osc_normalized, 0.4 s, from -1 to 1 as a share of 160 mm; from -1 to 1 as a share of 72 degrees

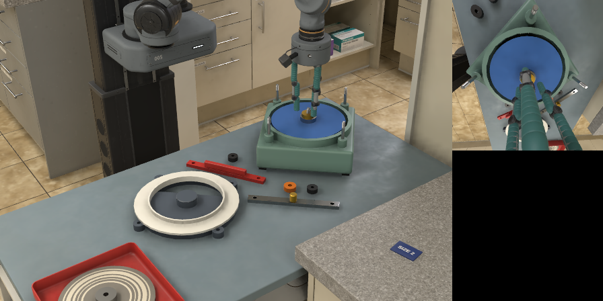R 515 231 135, 0 -1 -100, 68 73 0, 46. Base. Camera 1741 -799 993, -72 45 -53, 55 84 -3

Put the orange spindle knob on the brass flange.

[0.163, -0.195, 0.329, 0.000, 0.001, 0.065, 0.35, 0.000, 0.000, 0.000]
